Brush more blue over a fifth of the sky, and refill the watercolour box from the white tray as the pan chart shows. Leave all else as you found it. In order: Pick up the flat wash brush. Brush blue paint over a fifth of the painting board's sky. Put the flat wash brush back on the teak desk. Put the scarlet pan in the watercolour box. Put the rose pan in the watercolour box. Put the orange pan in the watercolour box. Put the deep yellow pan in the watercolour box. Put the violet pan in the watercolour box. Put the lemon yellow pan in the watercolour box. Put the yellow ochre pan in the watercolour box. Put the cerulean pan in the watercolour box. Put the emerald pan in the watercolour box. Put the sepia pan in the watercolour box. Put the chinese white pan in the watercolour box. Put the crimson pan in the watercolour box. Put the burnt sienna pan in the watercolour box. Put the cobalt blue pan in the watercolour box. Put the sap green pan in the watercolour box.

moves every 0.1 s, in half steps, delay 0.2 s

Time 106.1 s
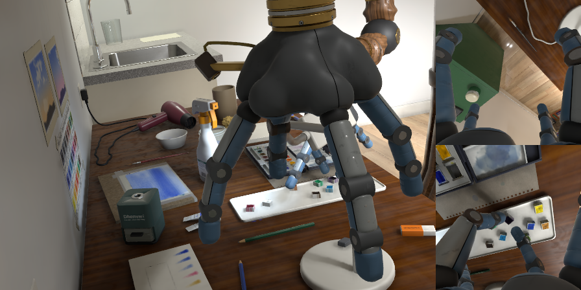C520 R551621523500600500563500422022t500479679i646500657m500521679r354500657e608560610 L514558363500600500478500598195t500610679i610500679m500390679r390500679e542497463

R500506502
R500504502
hold
hold
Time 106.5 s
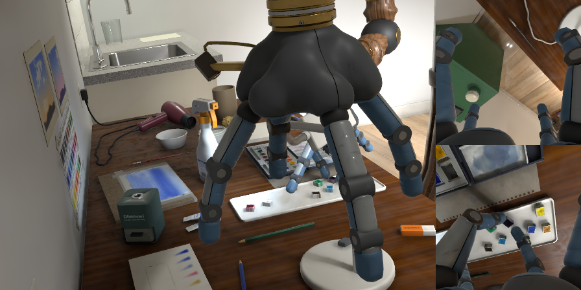C520 R551623523500600500563500422022t500479679i646500657m500521679r354500657e609560610 L514558363500600500478500598195t500610679i610500679m500390679r390500679e542497463

Rt500504500m500497500
Rt500506500m500495500
Rm500495500
Rt500506500m500495500
Rt500502499m500498499
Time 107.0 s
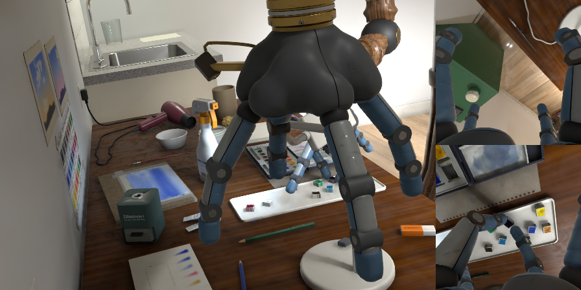C520 R551623523500600500563500422014t500484679i646500657m500518679r354500657e609560610 L514558363500600500478500598195t500610679i610500679m500390679r390500679e542497463

Rt500506496i497500502m500492495r502500502
Ri495500505r504500503
Rt500506497i493500506m500491496r505500504
Ri493500506r504500503
Rt500503499m500495498r507500505
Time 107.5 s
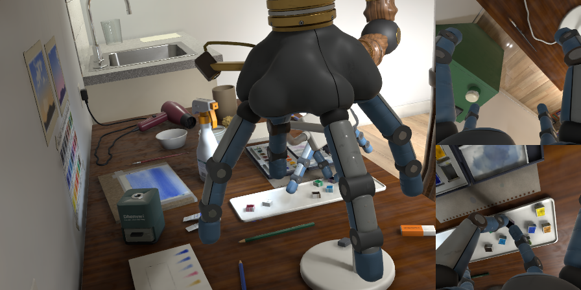C520 R551623523500600500563500422007t500488678i643500660m500514677r356500659e609560610 L514558363500600500478500598195t500610679i610500679m500390679r390500679e542497463

Rt500503499i495500503m500494497r508500506
R501498504t500504498i496500503m500493496r508500506
R501484504i495500503m500492495r507500505
R499468506t500505497i493500505m500491495r507500505
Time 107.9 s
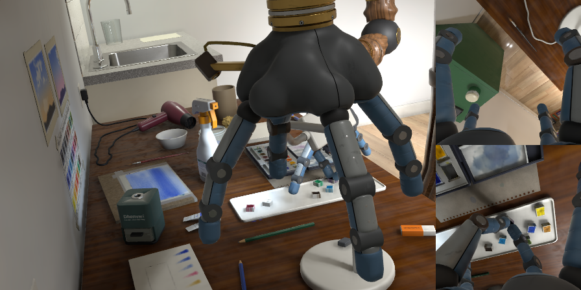C520 R551623523500600500563500422001t500491677i636500666m500511677r363500665e609560610 L514558363500600500478500598195t500610679i610500679m500390679r390500679e542497463

R491458522500504500500t500506496m500490494r506500504
R481460542500512500500t500507496i493500504m500489493r506500503
R468478564500518500500t500508495m500488492r504500502
R461498583500522500500t500509495i496500502m500486492r505500502
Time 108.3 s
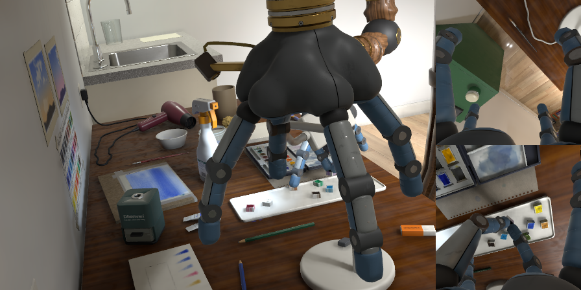C520 R550617525500600500562500422001t500490677i629500670m500510677r372500671e610560610 L514558363500600500478500598195t500610679i610500679m500390679r390500679e542497463

R458504592500528500500t500510494i494500503m500486491r506500503
R463502593502532500500i493500503r507500503
R461498594502532502500
R456492590502528502500i495500502r504500502
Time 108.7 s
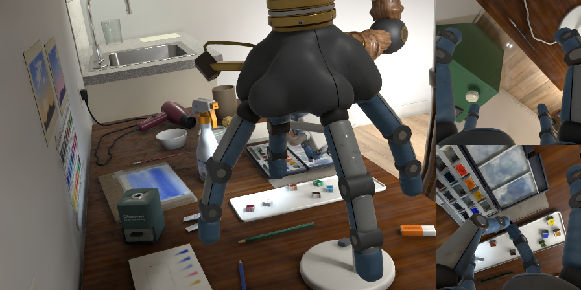C520 R542615542500600499547499412000t500490677i624500673m500510676r378500674e616560614 L514558363500600500478500598195t500610679i610500679m500390679r390500679e542497463

R449490583502524500500
R439492573500518500500
R443504560500512502500
R457518546502508502500
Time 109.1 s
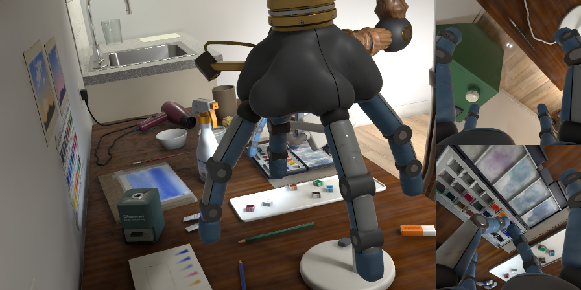C520 R531614561500600500527500404000t500490677i617500676m500510676r383500676e619560616 L514558363500600500478500598195t500610679i610500679m500390679r390500679e542497463

R478526524502506502500
R493528509
R500518502
R502504502
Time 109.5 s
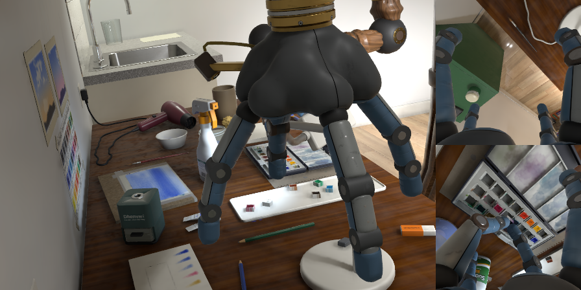C520 R521617571500600500520500402000t500490677i616500676m500510676r384500677e615560615 L514558363500600500478500598195t500610679i610500679m500390679r390500679e542497463

hold
hold
R502502502
R502504502
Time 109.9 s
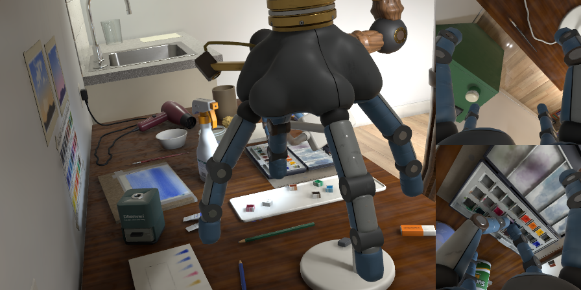C520 R521620571500600500520500402000t500490677i616500676m500510676r384500677e616560615 L514558363500600500478500598195t500610679i610500679m500390679r390500679e542497463

R500506502
R500504502
hold
hold
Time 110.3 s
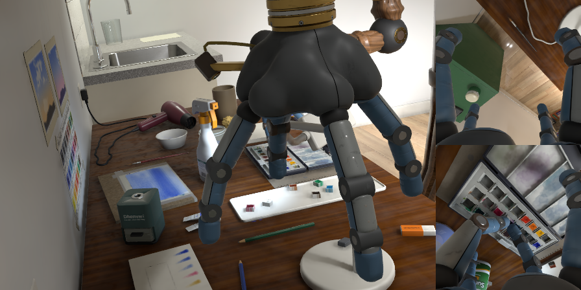C520 R521621571500600500520500402000t500490677i616500676m500510676r384500677e616560615 L514558363500600500478500598195t500610679i610500679m500390679r390500679e542497463

R502502502
hold
R500504502
R501504504
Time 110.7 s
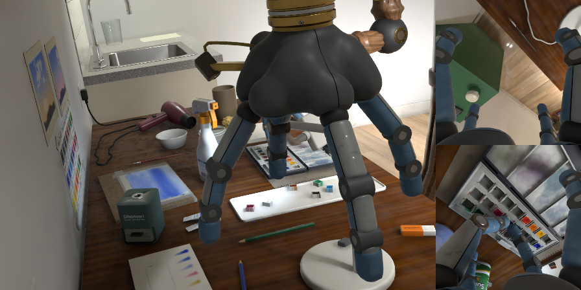C520 R521621571500600500520500402000t500490677i616500676m500510676r384500677e616560615 L514558363500600500478500598195t500610679i610500679m500390679r390500679e542497463

hold
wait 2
Rt500508494i502500499m500488492r498500499
Rt500501498i513500494m500497497r486500493
Rt500492501i522500487m500507501r483500491
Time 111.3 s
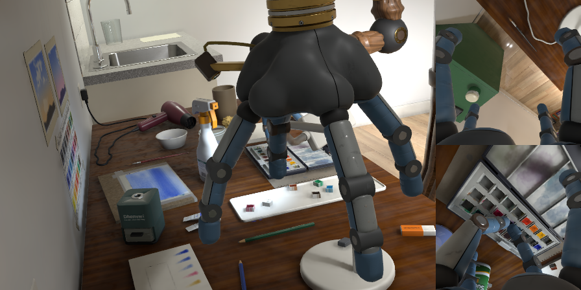C520 R521622571500600500520500402000t500490677i616500676m500510676r384500677e616560615 L514558363500600500478500598195t500610679i610500679m500390679r390500679e542497463

Rt500490502i521500487m500511503r478500486
Rt500490503i516500489m500512504r484500489
Rt500495501i511500491m500507502r487500489
Rm500502501
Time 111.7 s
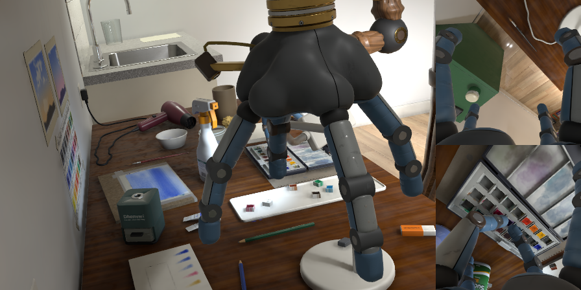C520 R521622571500600500520500402011t500484678i635500666m500514677r367500668e616560615 L514558363500600500478500598195t500610679i610500679m500390679r390500679e542497463

hold
R504490499i505500496r495500496
R506472497i505500496r495500496
R518464485
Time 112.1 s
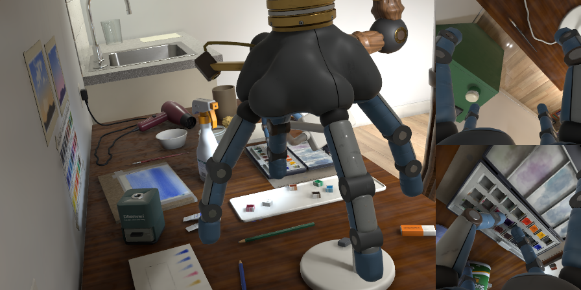C520 R521622571500600500520500402022t500479679i641500662m500521679r359500662e616560615 L514558363500600500478500598195t500610679i610500679m500390679r390500679e542497463

R537470466i503500497r497500497
R556482448
R567494438e521500494
R570500436
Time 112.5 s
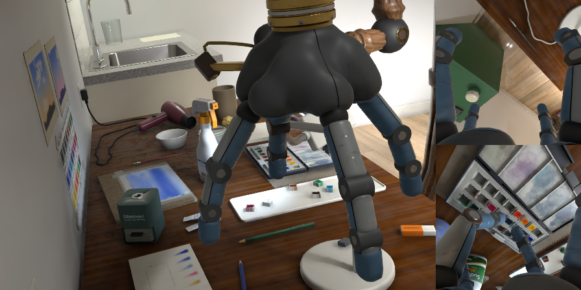C520 R525616567499600500520500402022t500479679i645500658m500521679r355500658e617560616 L514558363500600500478500598195t500610679i610500679m500390679r390500679e542497463

R570502434
R572502433
R572502433
R570502434
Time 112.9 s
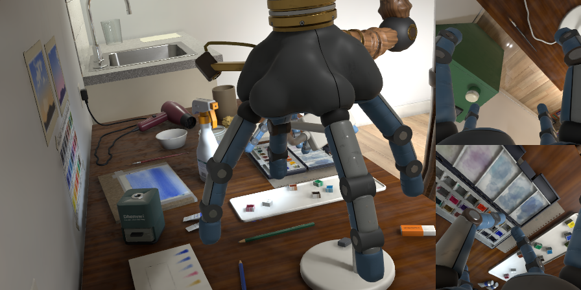C520 R541615552499600501519501402022t500479679i646500657m500521679r354500657e623559616 L514558363500600500478500598195t500610679i610500679m500390679r390500679e542497463

R570502436498498498500
R565504439
R558506446
R544512460
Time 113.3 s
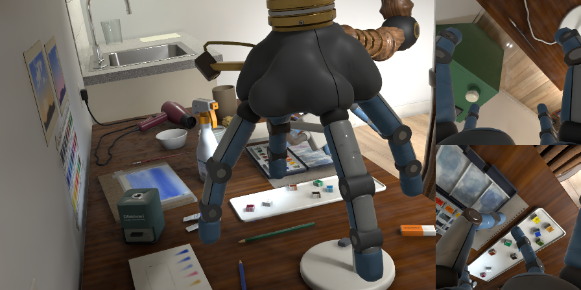C520 R557616537499600501520501402022t500479679i646500657m500521679r354500657e624559616 L514558363500600500478500598195t500610679i610500679m500390679r390500679e542497463

R527522477
R513520490
hold
hold
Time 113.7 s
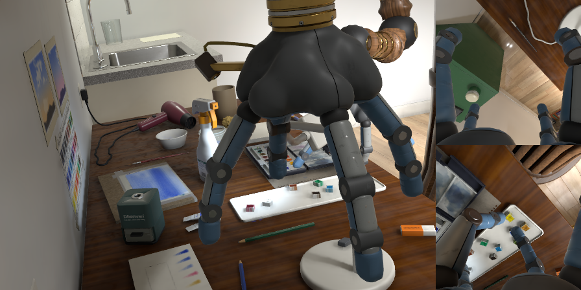C520 R566619528499600501520501402022t500479679i646500657m500521679r354500657e623559615 L514558363500600500478500598195t500610679i610500679m500390679r390500679e542497463

hold
hold
R500506502
R498512502500498500500
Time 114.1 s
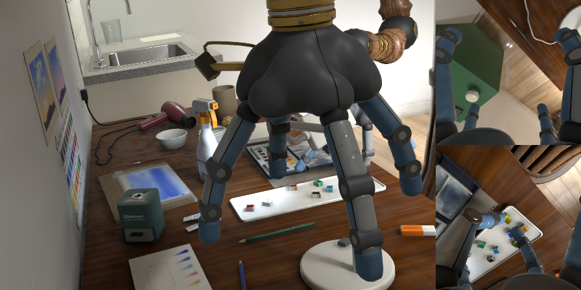C520 R567620527500600500520500402022t500479679i646500657m500521679r354500657e623559615 L514558363500600500478500598195t500610679i610500679m500390679r390500679e542497463

R499512504
R501510504
R502508502
R502504502
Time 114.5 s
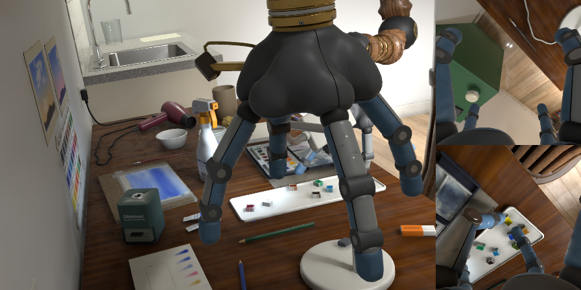C520 R567622527500600500521500402022t500479679i646500657m500521679r354500657e623559615 L514558363500600500478500598195t500610679i610500679m500390679r390500679e542497463

hold
hold
Rt500503500m500497500
Rt500505500m500494500
hold
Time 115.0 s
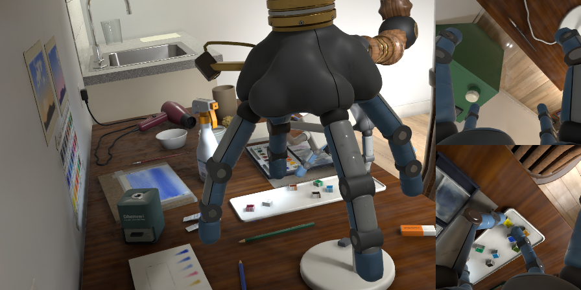C520 R567623527500600500521500402022t500479679i646500657m500521679r354500657e623559615 L514558363500600500478500598195t500610679i610500679m500390679r390500679e542497463

Rt500505500m500494499
Rt500505500m500494499
Rt500502499m500495498
Rt500504497i496500504m500491495r504500504
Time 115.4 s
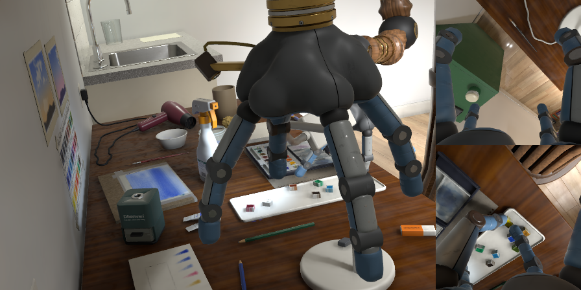C520 R567623527500600500521500402013t500484679i646500657m500516680r354500657e623559615 L514558363500600500478500598195t500610679i610500679m500390679r390500679e542497463

Rt500504496i493500506r507500506
Rt500506497i493500506m500492496r507500506
Rm500494497
Rt500504499i495500504m500493497r505500504
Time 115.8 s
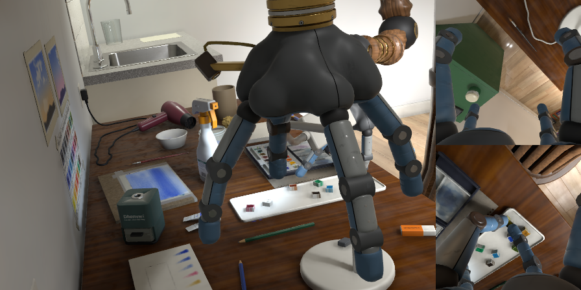C520 R567623527500600500521500402003t500487677i643500660m500510677r357500660e623559615 L514558363500600500478500598195t500610679i610500679m500390679r390500679e542497463

R500498502t500504498i494500504m500492496r506500504
R500486502t500505498i494500504m500491495r506500504
R499470504t500506497i494500504m500490494r505500504
R489456510t500507496i493500505m500489493r507500504
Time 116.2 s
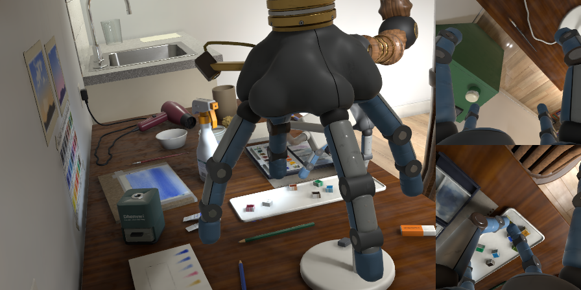C520 R567623527500600500521500402000t500489677i636500665m500509677r364500666e623559615 L514558363500600500478500598195t500610679i610500679m500390679r390500679e542497463

R476452516t500508495i492500505m500488492
R452466530t500509495m500487492r503500502
R432484544t500510494i496500502m500486491r506500503
R423494549500502500500i495500503m500485491r507500504
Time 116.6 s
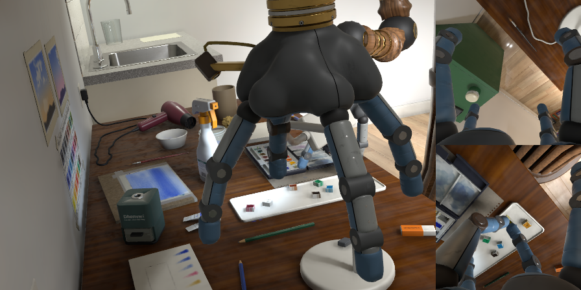C520 R564615529500600500521500402000t500489678i628500671m500508677r372500671e622560615 L514558363500600500478500598195t500610679i610500679m500390679r390500679e542497463

R421498551i494500503m500485490r506500503
R423498549i494500503r506500503
R429500546
R443514538i496500502r505500502
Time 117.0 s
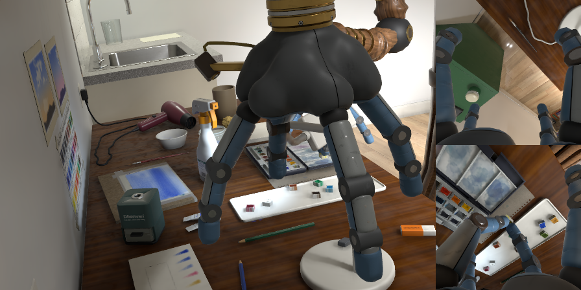C520 R547613539500600500520500402000t500488678i622500674m500508677r378500674e618560614 L514558363500600500478500598195t500610679i610500679m500390679r390500679e542497463

R460528527
R480530513
R495526507
R503516504
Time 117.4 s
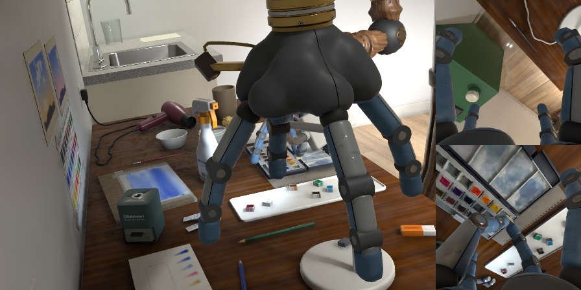C520 R534616547500600500520500402000t500488678i617500677m500508677r384500677e613560613 L514558363500600500478500598195t500610679i610500679m500390679r390500679e542497463

R502504502
hold
hold
R500500500
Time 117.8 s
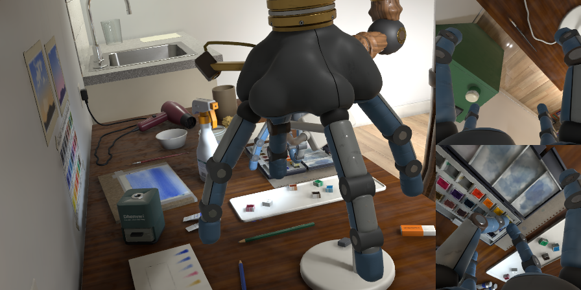C520 R533620547500600500520500402000t500488678i616500677m500508677r384500677e614560613 L514558363500600500478500598195t500610679i610500679m500390679r390500679e542497463

R502500498
R502500500
R502502502
R500504502
hold
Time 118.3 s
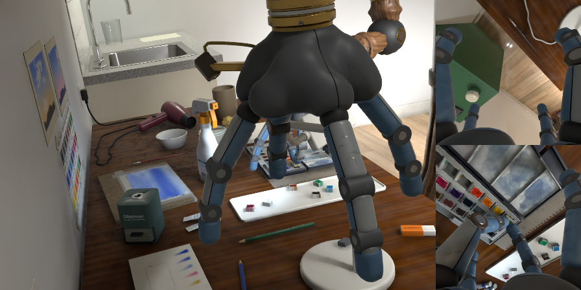C520 R533620547500600500520500402000t500488678i616500677m500508677r384500677e614560613 L514558363500600500478500598195t500610679i610500679m500390679r390500679e542497463

R500500502
hold
hold
R502502502
hold
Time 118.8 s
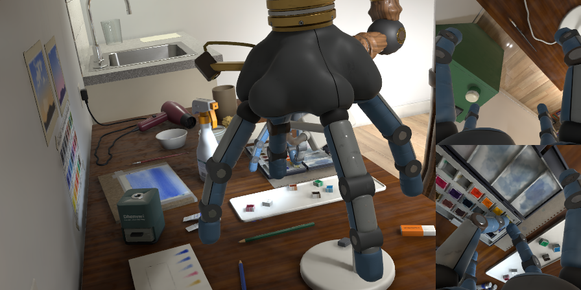C520 R533621547500600500520500402000t500488678i616500677m500508677r384500677e614560613 L514558363500600500478500598195t500610679i610500679m500390679r390500679e542497463

R503504504
R501504504
hold
hold
